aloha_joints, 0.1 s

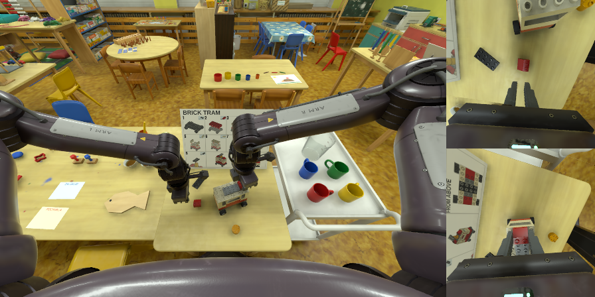R joints 107 22 -117 114 -69 5 70, 397 -81 135, 2 -7 -100, -94 -34 0, 30. L joints 104 35 -127 120 -59 -4 -95, 371 144 81, 0 0 -100, -100 -8 0, 15. Torso joints 701. Base. Head -1 50. Camera 132 -1 667, 64 -1 -77, -1 -100 0
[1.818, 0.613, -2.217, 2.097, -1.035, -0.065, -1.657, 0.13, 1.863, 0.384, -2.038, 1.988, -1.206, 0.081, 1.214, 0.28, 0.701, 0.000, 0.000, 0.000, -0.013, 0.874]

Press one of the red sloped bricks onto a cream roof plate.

[1.819, 0.614, -2.217, 2.100, -1.036, -0.066, -1.656, 0.13, 1.860, 0.382, -2.041, 1.990, -1.203, 0.069, 1.218, 0.00, 0.701, 0.000, 0.000, 0.000, -0.013, 0.874]
